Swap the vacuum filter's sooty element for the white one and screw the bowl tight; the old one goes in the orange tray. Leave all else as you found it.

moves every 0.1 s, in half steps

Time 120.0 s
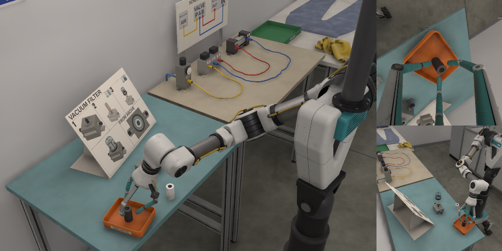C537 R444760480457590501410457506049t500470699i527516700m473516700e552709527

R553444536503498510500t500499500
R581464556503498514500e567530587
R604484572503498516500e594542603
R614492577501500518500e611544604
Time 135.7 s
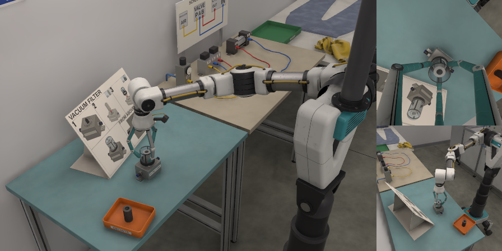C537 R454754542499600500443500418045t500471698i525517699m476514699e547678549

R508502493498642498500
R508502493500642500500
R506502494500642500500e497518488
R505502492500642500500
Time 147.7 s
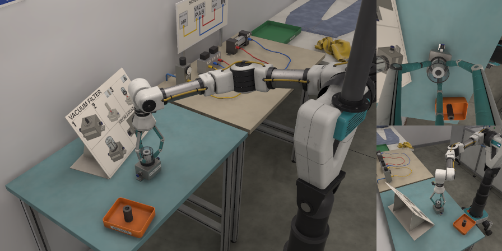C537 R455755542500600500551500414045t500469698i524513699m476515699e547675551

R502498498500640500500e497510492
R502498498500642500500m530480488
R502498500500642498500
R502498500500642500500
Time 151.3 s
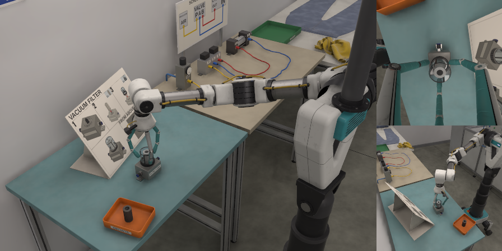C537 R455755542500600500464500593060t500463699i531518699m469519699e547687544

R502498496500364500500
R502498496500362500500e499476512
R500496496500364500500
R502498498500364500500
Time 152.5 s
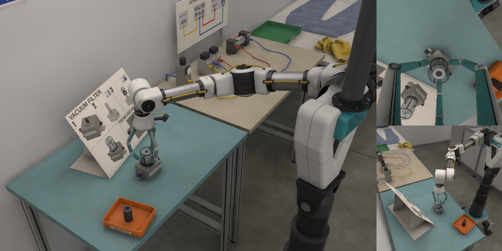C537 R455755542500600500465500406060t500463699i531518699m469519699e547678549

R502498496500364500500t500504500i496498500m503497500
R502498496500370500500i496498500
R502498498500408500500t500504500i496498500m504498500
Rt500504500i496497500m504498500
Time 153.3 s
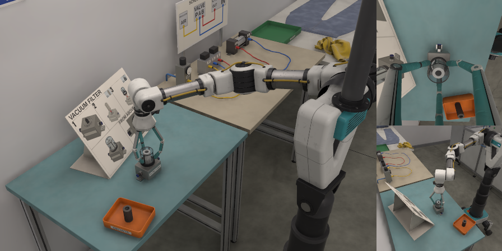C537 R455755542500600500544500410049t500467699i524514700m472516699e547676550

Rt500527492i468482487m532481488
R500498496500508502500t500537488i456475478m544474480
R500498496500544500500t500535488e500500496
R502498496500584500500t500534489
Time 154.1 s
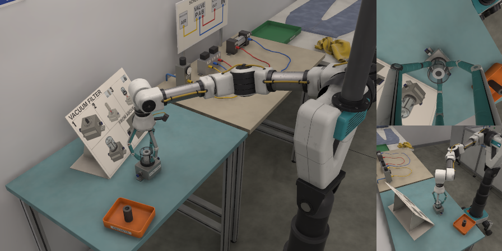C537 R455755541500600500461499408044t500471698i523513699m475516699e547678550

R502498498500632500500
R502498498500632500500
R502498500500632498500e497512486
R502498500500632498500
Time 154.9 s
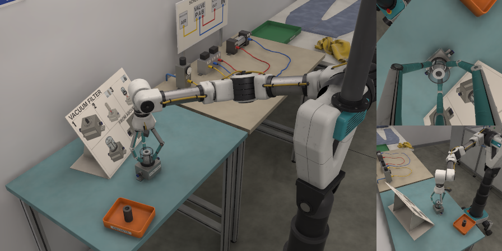C537 R454755541499600500408499538044t500471698i523514699m475517699e548683547

R506496500500632498500
R506498500500630498500e497514482
R506498500500630498500
R508496497500632500500
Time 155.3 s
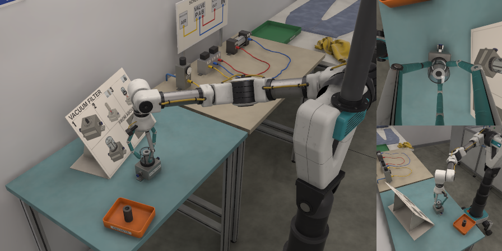C537 R454755542500600500451500587044t500471698i523514699m476517699e547686545

R508498497500632500500e499516484
R508498497498628500500i455477479m541470480
R508496497498612500500
R508496495498592500500
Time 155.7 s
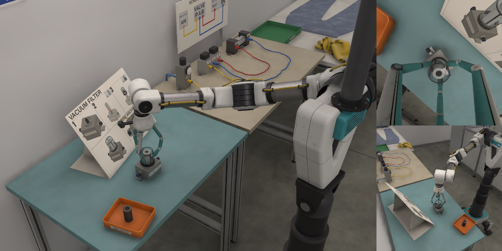C537 R454755542499600500530500595044t500471698i525512699m477517699e547689542

R508496495500578498500
R506496496500570500500t500533489i452481479m537469481
R504496496500550500500
R504496496i450484478m534466481
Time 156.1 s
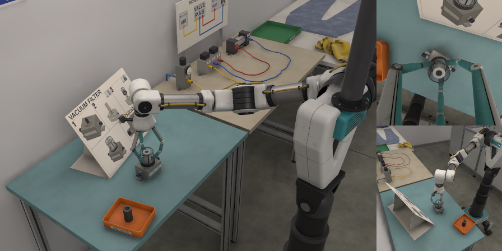C537 R455755542499600500563500578044t500471698i526510699m479518698e547692540

hold
Ri449486478m533465481
hold
R504496496500504500500
R504496496500518500500t501533489i448487478m532463481
R504496496500530500500
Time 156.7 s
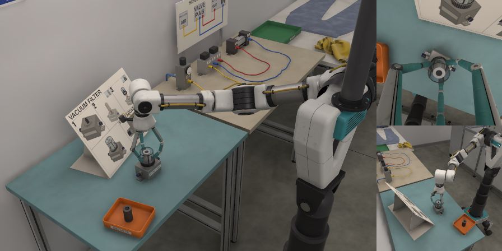C537 R455755542499600500565500576044t500471698i526510699m479519698e547692540

R504496496498530500500t501533489i447489478m531462481
Re496496498
Rt501533489i445493477m528458480
Rt501533489i444494477m527456480
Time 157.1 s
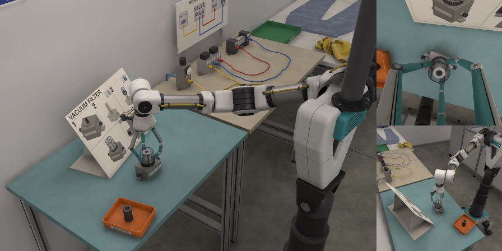C537 R455755542499600500573501569044t500471698i527508699m481520698e547692540

Rt501533489i443495477m527455481
Rt501525493i455491484m526468486
Rt500509498i485497497m508489497
Rt500499500i501500500m499500500
Rt500499500i500501500m498500500
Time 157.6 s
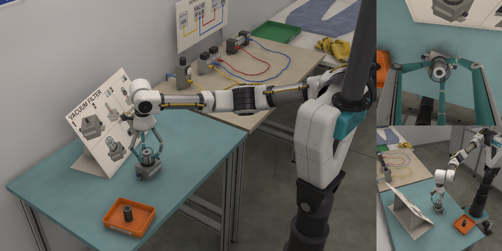C537 R455755542499600500573501568047t500470698i530507700m482522698e547692540

Rt500499500i500502500m497500500
Rt500498500i500503500m497500500
Rt500497500i501504500m497501500
Rt500497500
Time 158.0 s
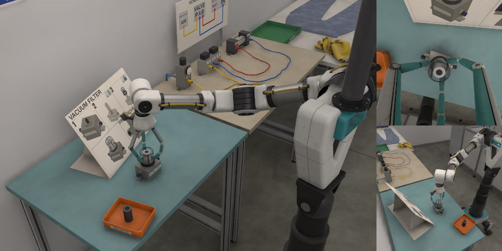C537 R455755542499600500574501567053t500466698i532511700m477522698e547692540

Rt500499500
Ri501503500m495499501
R502496498t500498501i502506500m492498501
R502484498t500492501i506508500m488500501
R502470498t500486501i510509500m486504500
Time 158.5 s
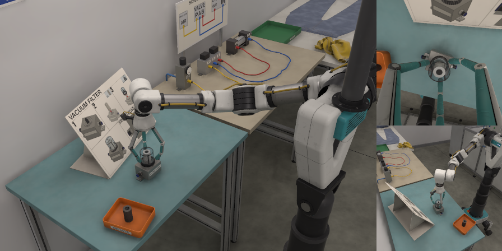C537 R455755542499600500574501567063t500462699i535517700m469521699e547692540

R502448498502496504500t500483500i513510500m484507500
R504434498505492508500t500483500i514510500m484508500
R506428496507486517500t500483500i515509500m484508500e527506542
R512432495508480527500t500484500i515509500m485508500
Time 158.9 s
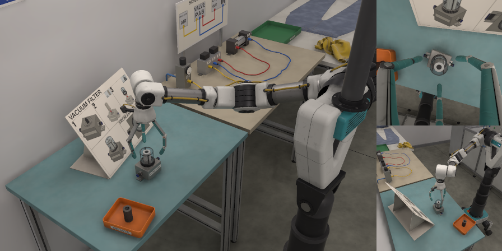C537 R455745542495600502571503570107t500439699i552530700m448530700e549691543

R519440492511476533500t500484500i515509500m485508500
R525444492513476535500t500484500i515509499m485508500
R529446490515476535500t500483500i514508499m485508500
R533450489515476533500t500483500i514508500m485508500
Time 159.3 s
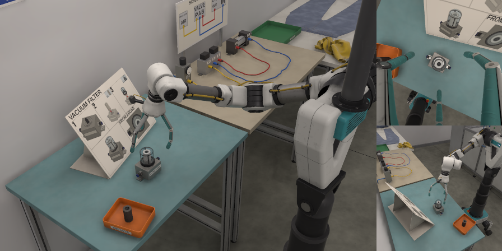C537 R457735541474596507560510580153t500417700i572541699m428541700e560699553

R537454489517474533500t500487500i512507500m488507500
R541456487519476533500
R543458487519476533500e572528544
R543462485518478531500e569524541
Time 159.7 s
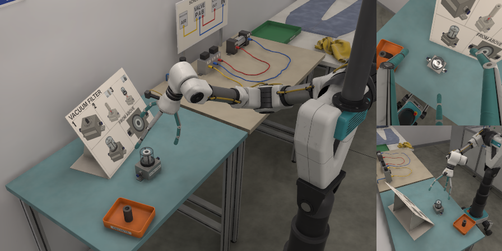C537 R462727540454588512545512588175t500404699i584548699m416548700e571705561

R537470487516482523500
R527478488511488515500
R513486491
R504492496502498504500
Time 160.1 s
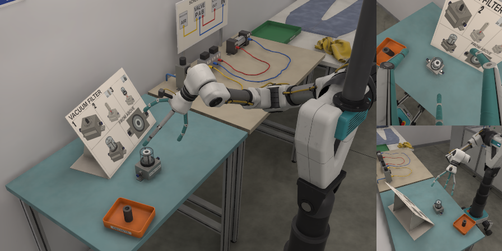C537 R467722539443581514536510593175t500404700i584548699m416548700e579707565

hold
hold
hold
hold
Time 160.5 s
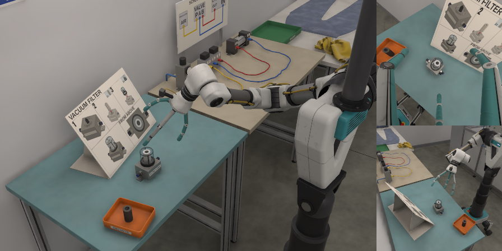C537 R467722539443581514536510593175t500404700i584548699m416548700e579707565

hold
hold
R500498496
hold
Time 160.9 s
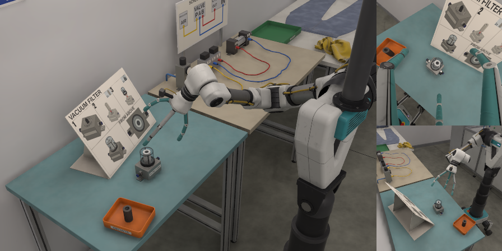C537 R467722539443581514536510593175t500404700i584548699m416548700e579707565

hold
hold
hold
hold
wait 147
done
